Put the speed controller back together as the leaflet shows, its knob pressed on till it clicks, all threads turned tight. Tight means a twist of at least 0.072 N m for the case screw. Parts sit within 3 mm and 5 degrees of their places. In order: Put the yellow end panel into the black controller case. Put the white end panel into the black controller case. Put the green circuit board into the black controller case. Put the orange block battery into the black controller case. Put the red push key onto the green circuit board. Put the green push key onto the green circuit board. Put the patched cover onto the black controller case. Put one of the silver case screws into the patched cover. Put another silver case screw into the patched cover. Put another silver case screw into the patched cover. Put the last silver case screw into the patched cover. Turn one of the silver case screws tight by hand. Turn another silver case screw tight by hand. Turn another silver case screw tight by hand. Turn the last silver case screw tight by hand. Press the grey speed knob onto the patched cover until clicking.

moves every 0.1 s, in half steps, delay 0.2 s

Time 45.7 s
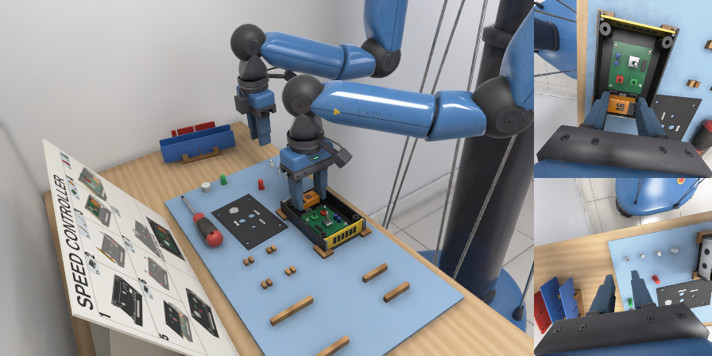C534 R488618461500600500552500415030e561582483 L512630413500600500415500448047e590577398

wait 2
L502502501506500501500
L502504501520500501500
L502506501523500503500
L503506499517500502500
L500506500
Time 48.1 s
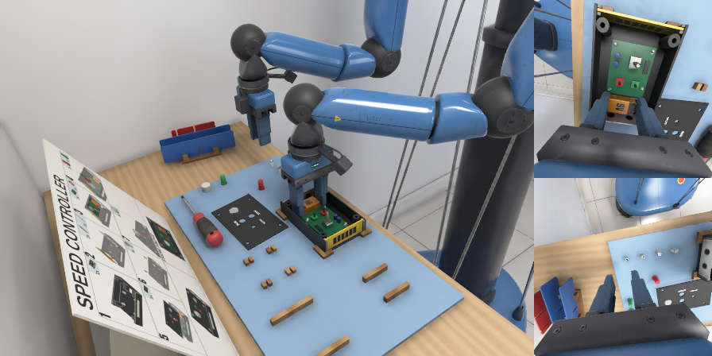C534 R488618461500600500552500415030e561582483 L512634413500600500415500448047e591577398

L500470500
L502458501
R500500496 L504458497501498498500
R500502484 L504464493501496498500
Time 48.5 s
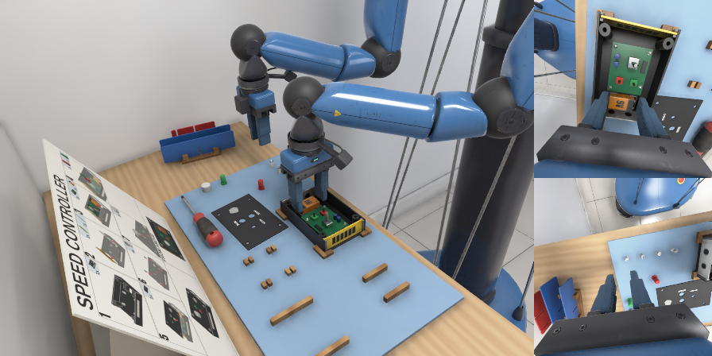C534 R488618461500600500552500415027e561582483 L512629413500600500415500448050e591577398

R497504462 L512468482500486500500
R498506440 L526472464500472500500
R497508428 L538480446500462500500
R497508426 L546490434500452500500
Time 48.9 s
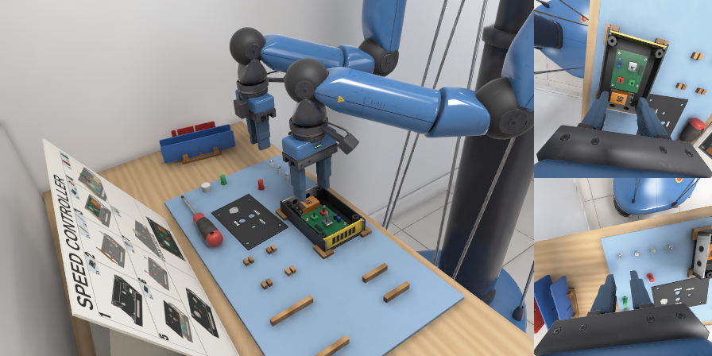C534 R487619455500600500552500415027e560582483 L514621410500600500419500441050e591577397

R497516437 L553498426499444497500
R498530456 L556500421498440499500
R498534474 L558498417500438500500
R499526488 L559498416500438500500
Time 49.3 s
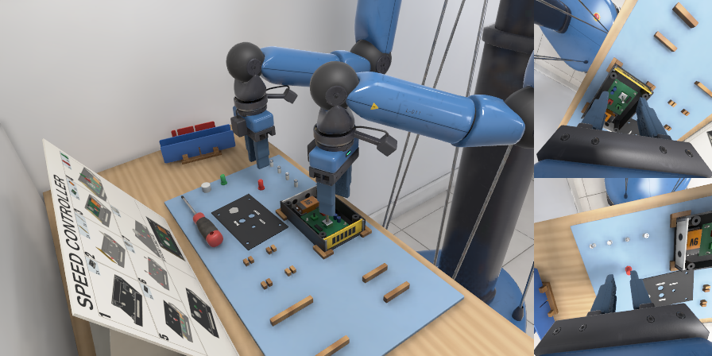C534 R486623440500600500552500415027e554581479 L525619395500600500447500415050e601580393

R501514498 L559498416498436499500
R502506501 L559498416498436499500
L559498416498438499500
L559500416498438499500
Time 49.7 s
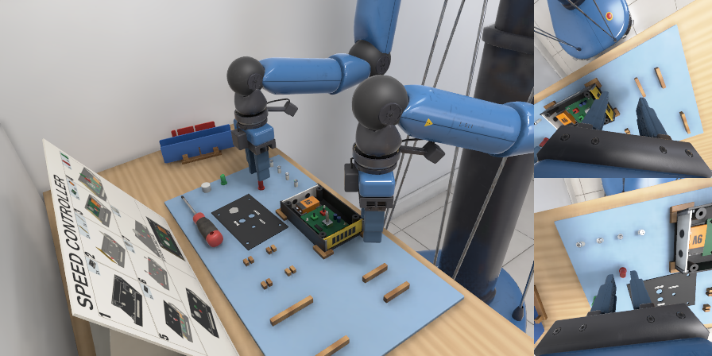C534 R486628438500600500552500415027e554581478 L538619376500600501494501400050e612582391

L552500423500444500500
L545498436501452498500
L534498450499464497500
L521500468498476499500
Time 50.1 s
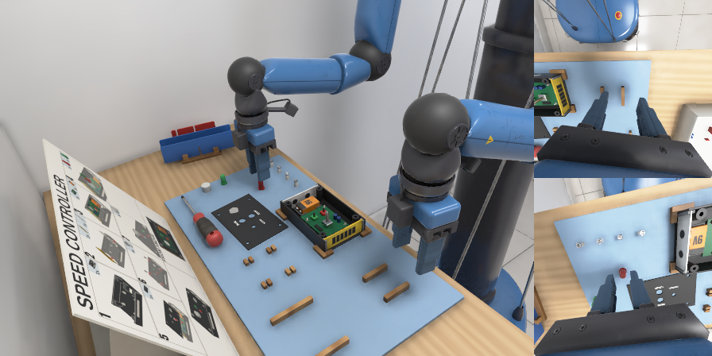C534 R486628438500600500552500415027e554581479 L550619358499600501538501407050e619582392

L511500483498486499500
hold
L501500498
hold
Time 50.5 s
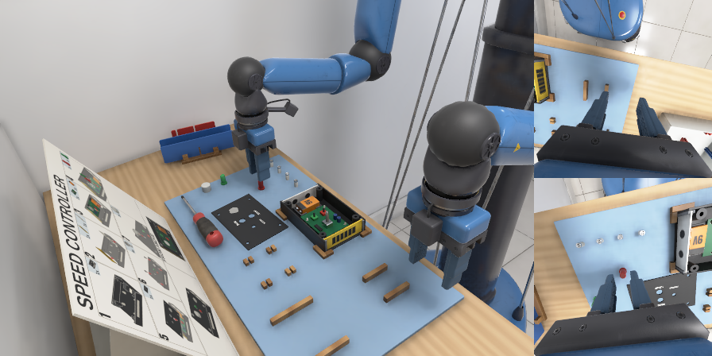C534 R486628438500600500552500415027e554581479 L554618352500600501553501415050e620582392

hold
R498512499
R498526499
R499528502
R499524502
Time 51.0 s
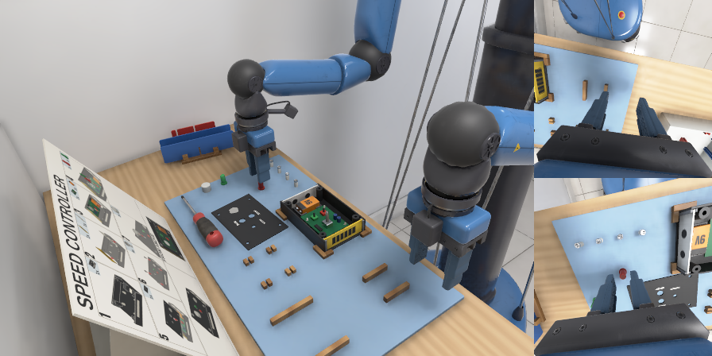C534 R486629438500600500552500415027e554581479 L554619352500600500552500415050e620582392

R500514500
hold
hold
hold
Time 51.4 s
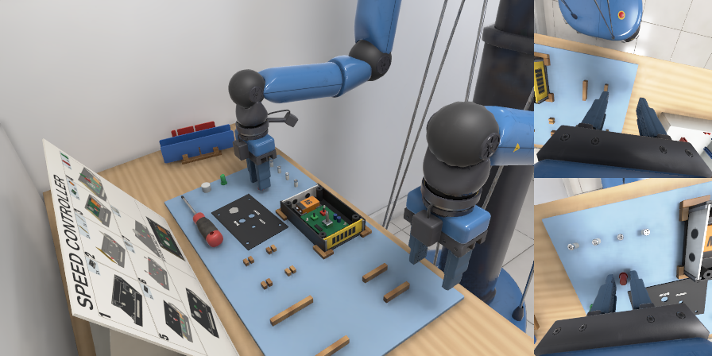C534 R486634438500600500552500415027e554581479 L554619352500600500552500415050e620582392

R500500500500500500473
hold
hold
hold
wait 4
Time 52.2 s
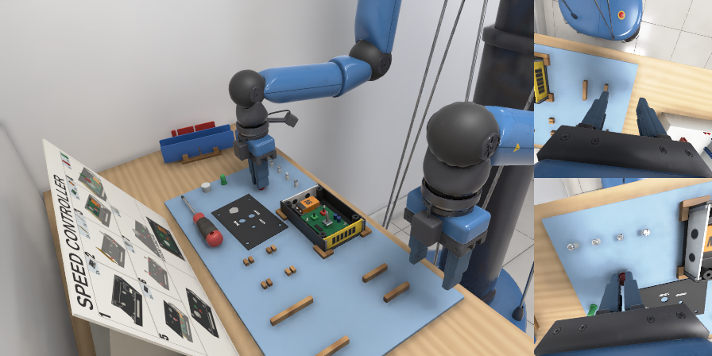C534 R486634438500600500552500415010e555581479 L554619352500600500552500415050e620582392

R500490500
R500476500
R503460499
R507442495
R518442483
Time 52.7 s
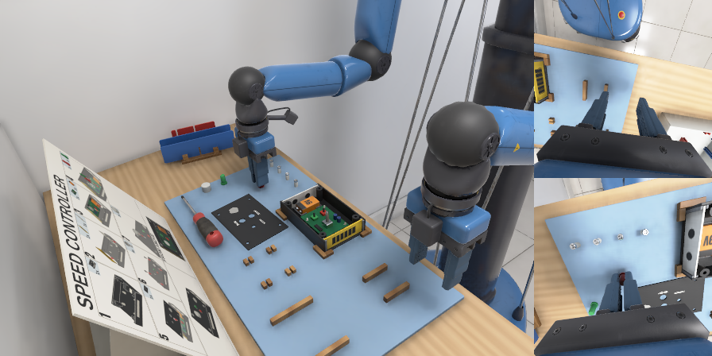C534 R486632438500600500552500415010e554581479 L554619352500600500552500415050e620582392

R535460469
R551480455
R560492446
R569498439
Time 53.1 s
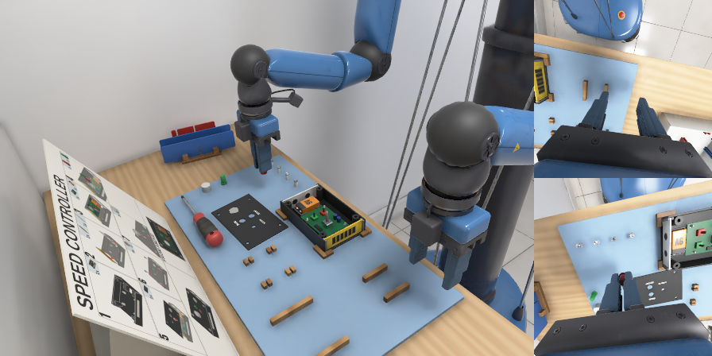C534 R490621434500600500552500415010e554581478 L554619352500600500552500415050e620582392

R574500433
R574500433
R570500437
R559508448
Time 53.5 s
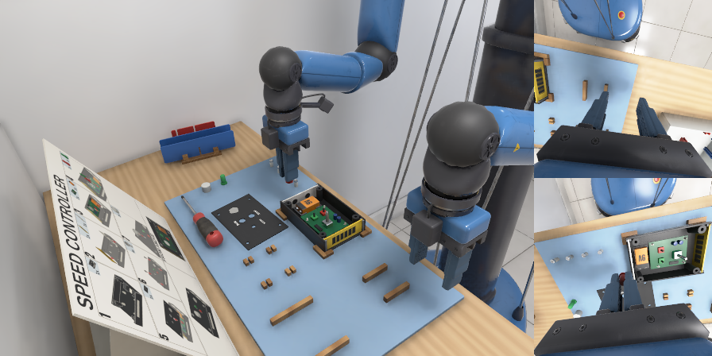C534 R503620423499600500552501415010e557581477 L554619352500600500552500415050e620582392

R546522461
R529528475
R513526489
R504518497
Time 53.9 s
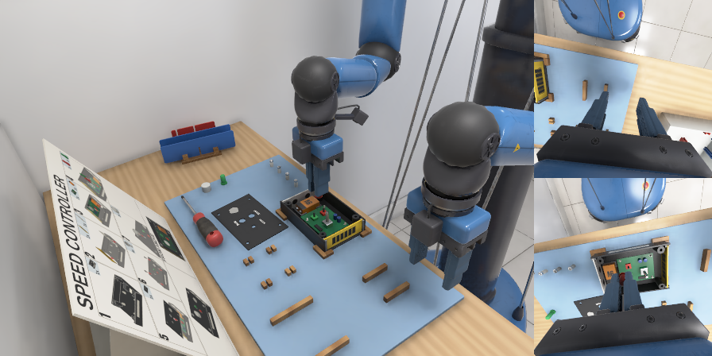C534 R518622409500600500552501415010e558581476 L554619352500600500552500415050e620582392

R500508500
hold
R500500500
hold
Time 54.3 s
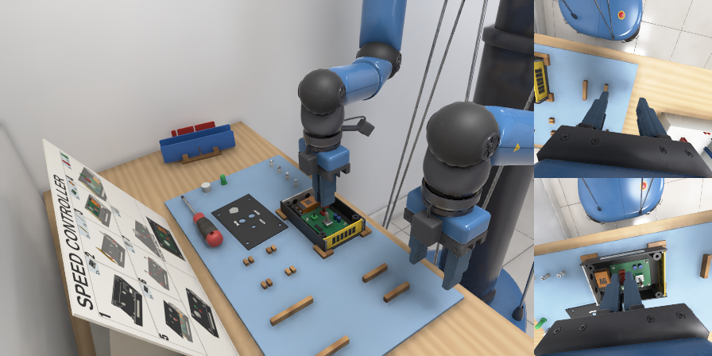C534 R520626408500600500552500415010e559581476 L554619352500600500552500415050e620582392

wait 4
R497500501
R497502501
R500504500
R500506500
R500508500
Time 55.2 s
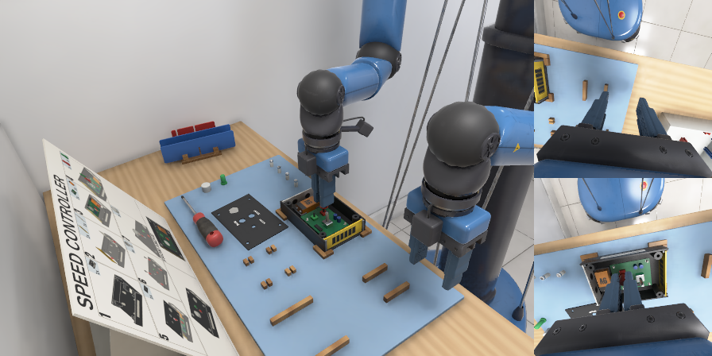C534 R519626408500600500552500415010e559581476 L554619352500600500552500415050e620582392

R500508500
R502508501
R501510503
R500510500
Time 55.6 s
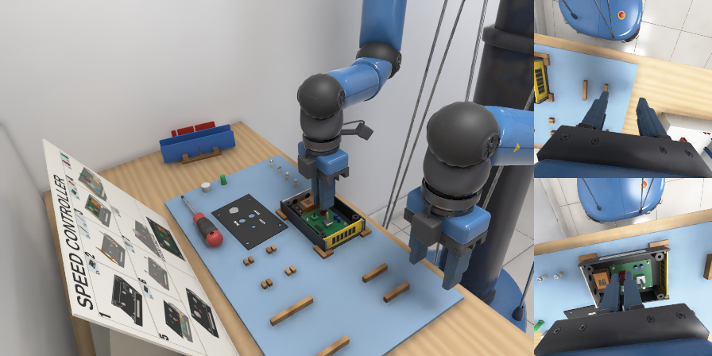C534 R519628408500600500552500415010e559581476 L554619352500600500552500415050e620582392

R500506500
R500502500
hold
hold
R500502500500500500518
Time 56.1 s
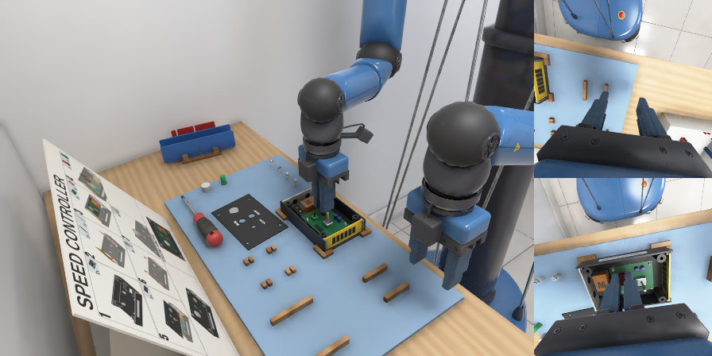C534 R519630408500600500552500415010e559581476 L554619352500600500552500415050e620582392

hold
hold
hold
hold
hold
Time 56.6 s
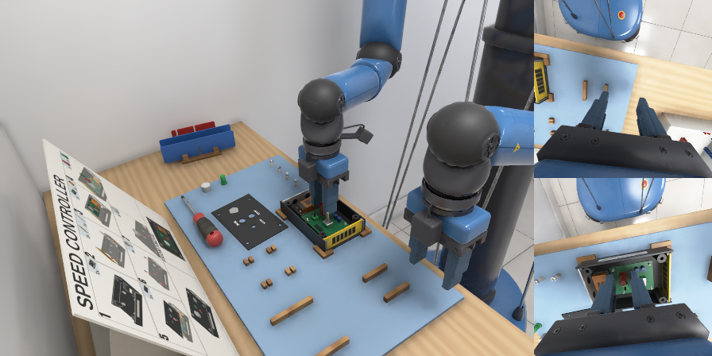C534 R519630408500600500552500415028e559582476 L554619352500600500552500415050e620582392

R502490501
R500474500
R490462506
R474454518
R457462529
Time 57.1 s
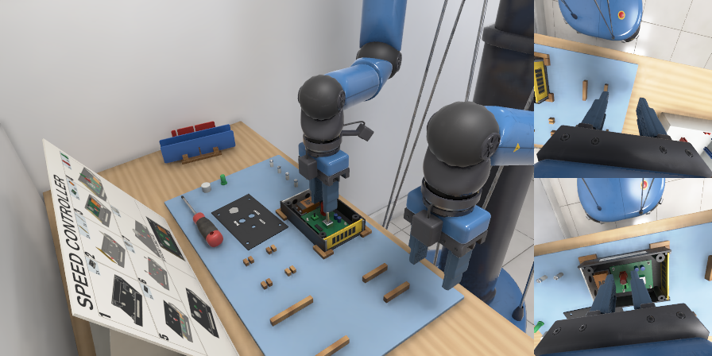C534 R519627408500600500552500415028e559581476 L554619352500600500552500415050e620582392

R442480537
R427494547
R418500556
R412502559
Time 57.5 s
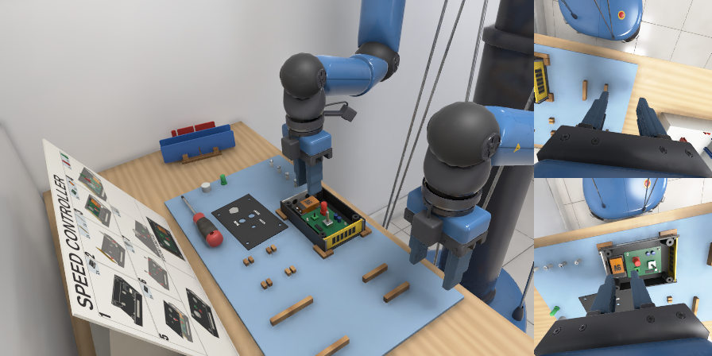C534 R510620414500600499552499415028e557581476 L554619352500600500552500415050e620582392

R408502562
R408502562
R410502563
R412502559
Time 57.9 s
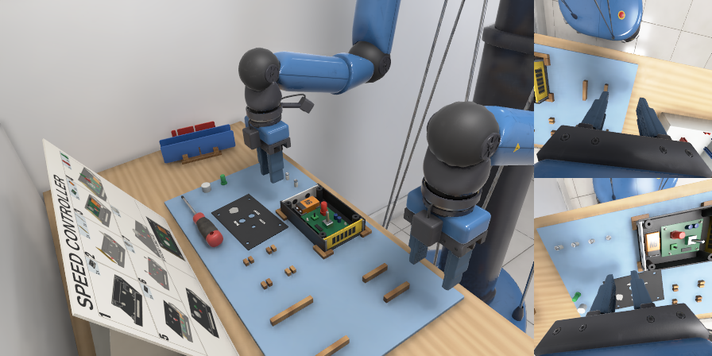C534 R491620427501600499552499415028e552581475 L554619352500600500552500415050e620582392

R415502557
R426510549
R441524539
R462530525
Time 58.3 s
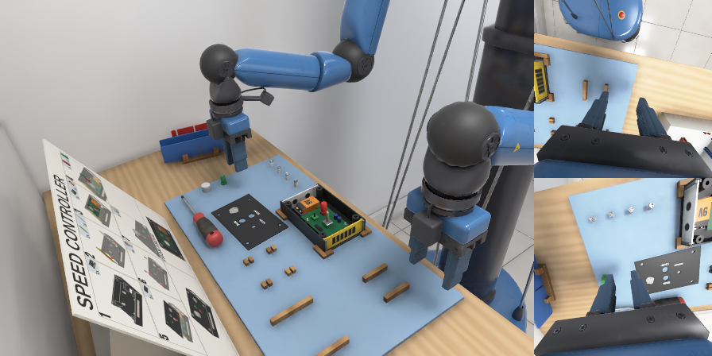C534 R472621440501600499552499415028e542579474 L554619352500600500552500415050e620582392

R483528511
R496520503
hold
hold
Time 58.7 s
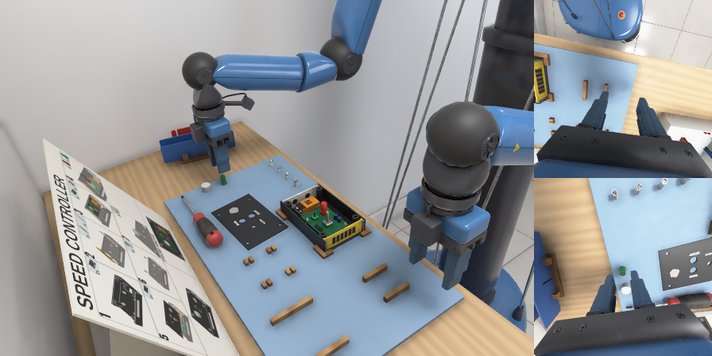C534 R463626446501600500552499415028e537577474 L554619352500600500552500415050e620582392

hold
R500500500
hold
hold
R500514500
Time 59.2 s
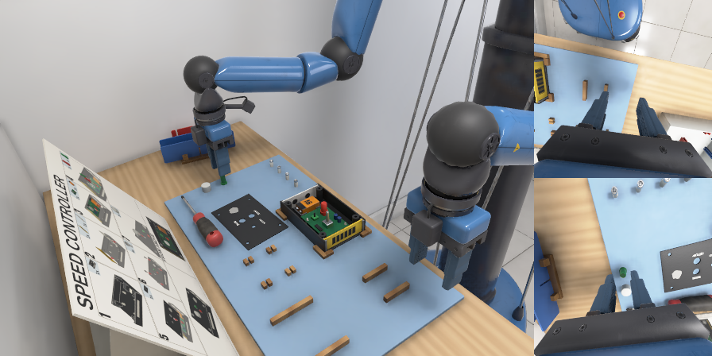C534 R463628446500600500552500415028e538578474 L554619352500600500552500415050e620582392

R500526500
R500528500
R500524500
R500514500
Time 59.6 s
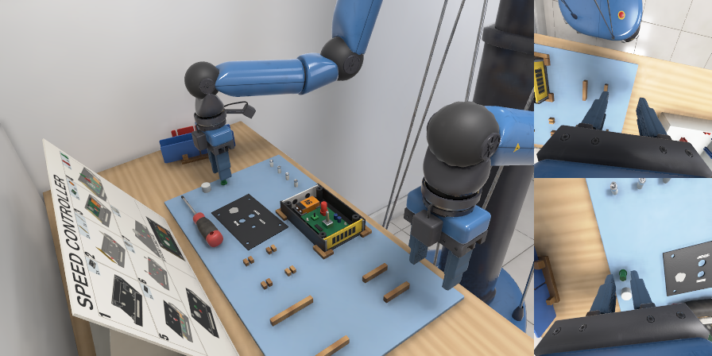C534 R463631446500600500552500415028e538578475 L554619352500600500552500415050e620582392

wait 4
R500498500500500500472
hold
R500500500
hold
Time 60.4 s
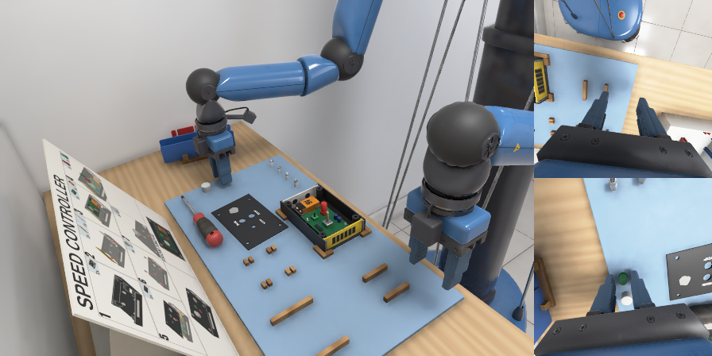C534 R463634446500600500552500415028e538578475 L554619352500600500552500415050e620582392

hold
hold
R500492500
R500478500
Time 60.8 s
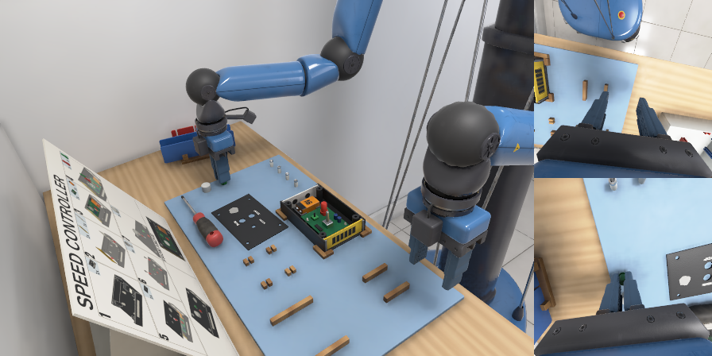C534 R463634446500600500552500415010e538578475 L554619352500600500552500415050e620582392

R503460499
R506442497
R516444486
R536460471
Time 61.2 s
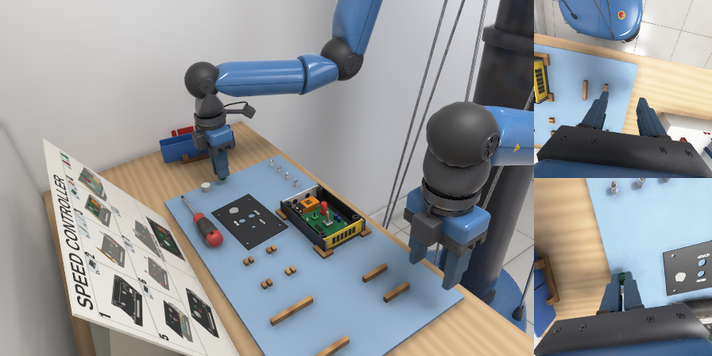C534 R463629446500600500552500415010e538578475 L554619352500600500552500415050e620582392

R551478459
R559490452
R568498445
R575500440
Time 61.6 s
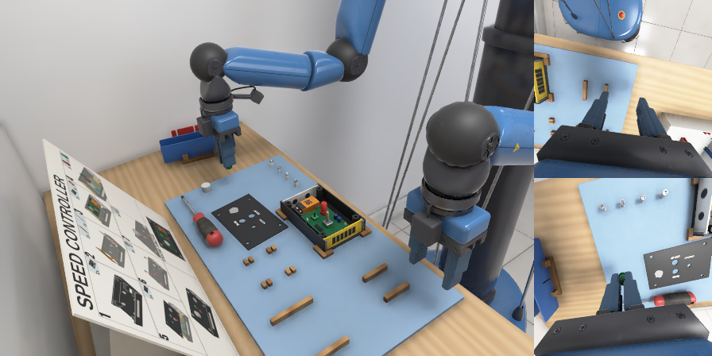C534 R470620440499600500552500415010e541578474 L554619352500600500552500415050e620582392

R579500438
R581500437
R579500436
R579502436
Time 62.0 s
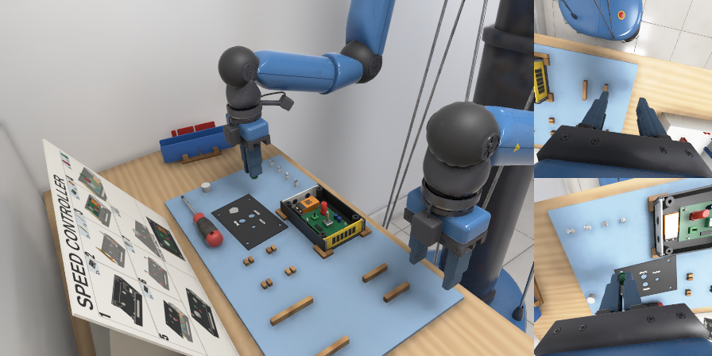C534 R486620427499600500552501415010e549580473 L554619352500600500552500415050e620582392

R576500438
R571500443
R559508452
R544520464
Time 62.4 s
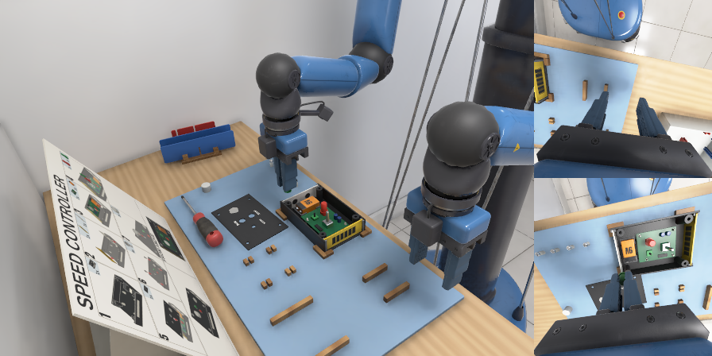C534 R503620413499600500552501415010e554581472 L554619352500600500552500415050e620582392

R527526478
R512526490
R502518496500500500500
R500508500
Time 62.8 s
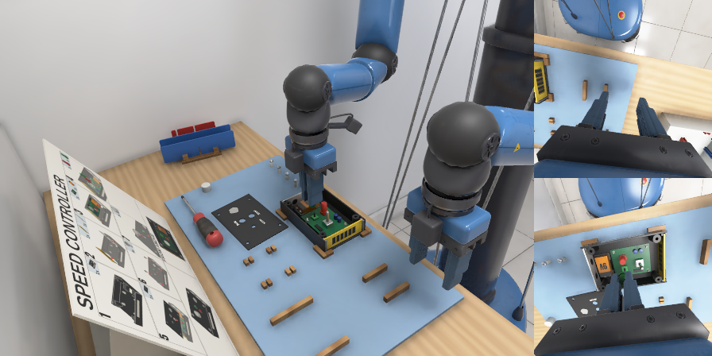C534 R514623405500600500552500415010e555581471 L554619352500600500552500415050e620582392

hold
hold
hold
hold
hold
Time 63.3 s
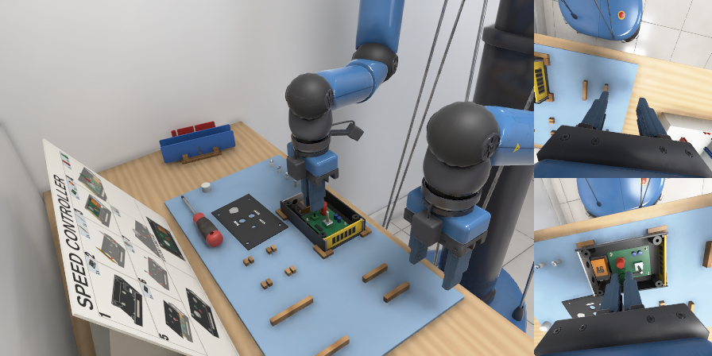C534 R514626405500600500552500415010e556581471 L554619352500600500552500415050e620582392

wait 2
R502500501
R502502501
R500506500
R500508500
R500508500
R500508500
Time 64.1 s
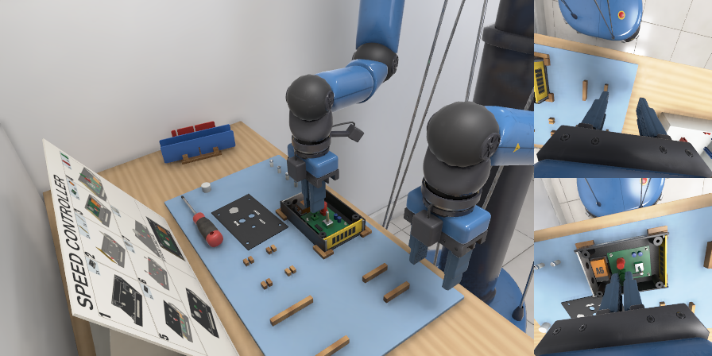C534 R514627405500600500552500415010e556581471 L554619352500600500552500415050e620582392

R500508500
R502508501
R502508501
R500508500
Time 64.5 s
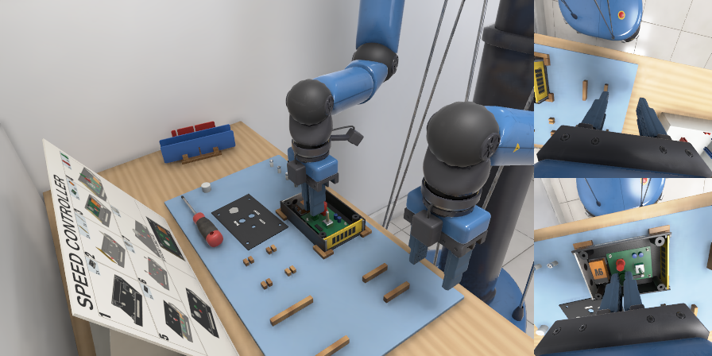C534 R514629404500600500552500415010e556581472 L554619352500600500552500415050e620582392

hold
hold
R500500500
hold
hold
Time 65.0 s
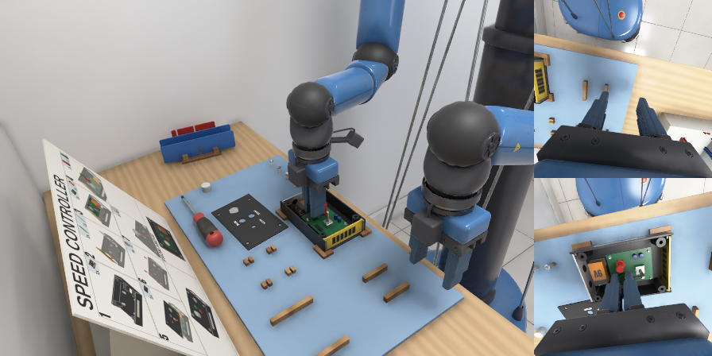C534 R514630405500600500552500415010e556581472 L554618352500600500552500415050e620582392

hold
R500500500500500500510 L500498500500500500462
hold
L500500500
hold
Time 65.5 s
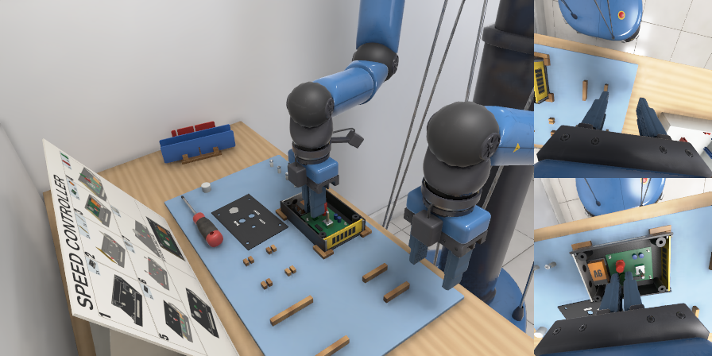C534 R514630404500600500552500415010e556581472 L554618352500600500552500415050e619582392

hold
hold
R500494500
R500484500
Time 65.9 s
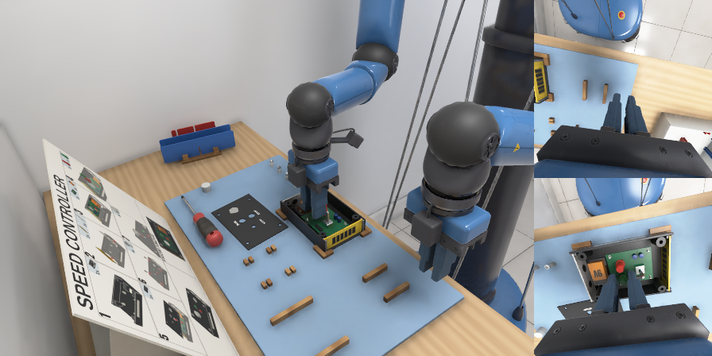C534 R514630404500600500552500415020e556581472 L554619352500600500552500415012e619582392

R499474502
R499464502500498500500 L497500501500502500500
R493464505500492500500 L490500506500508500500
R483476511500482500500 L478498516500516500500
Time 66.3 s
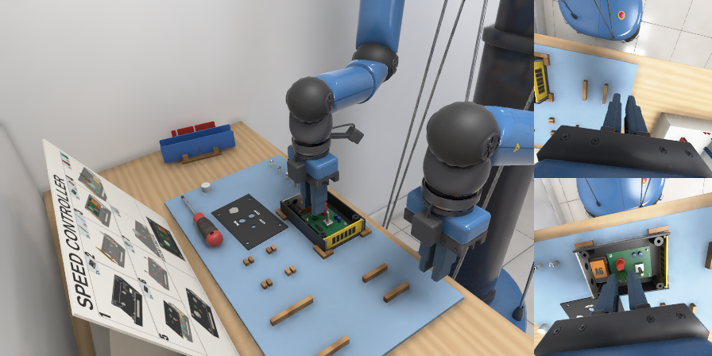C534 R514627405500600500552500415020e556581472 L554619352500600500552500415012e620582392

R471488516500472500500 L464498526500526500500
R460496524501460498500 L449500536499538502500
R453498529500450500500 L438500544499546502500
R444500533500442500500 L430498551500552500500
